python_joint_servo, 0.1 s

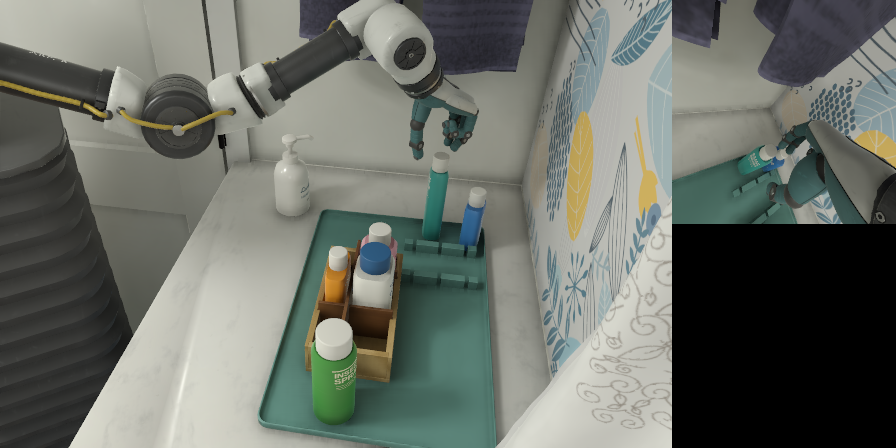R joints 59 15 56 17 -80 -12, 679 -355 208, -1 1 -100, 100 8 -1, 51, tips 16 14 124, 24 80 125, 7 79 125, -10 40 66, -21 39 59. Torso joints 455. Base. Camera 188 -989 674, 35 70 -62, 90 -44 1
arm.servo_j([1.031, 0.258, 0.983, 0.295, -1.400, -0.216])
arm.gripper.move(0.051)
arm.move_thumb(0.016, 0.014, 0.124)
arm.move_index(0.024, 0.080, 0.125)
arm.move_middle(0.007, 0.079, 0.125)
arm.move_ring(-0.010, 0.040, 0.066)
arm.move_little(-0.021, 0.039, 0.059)
torso.move(0.455)
base.move(0.000, 0.000, 0.000)

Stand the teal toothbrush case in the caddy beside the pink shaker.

arm.servo_j([1.094, 0.206, 0.824, 0.220, -1.288, -0.182])
arm.move_thumb(0.016, 0.013, 0.124)
arm.move_index(0.024, 0.080, 0.126)
base.move(0.000, 0.000, 0.001)
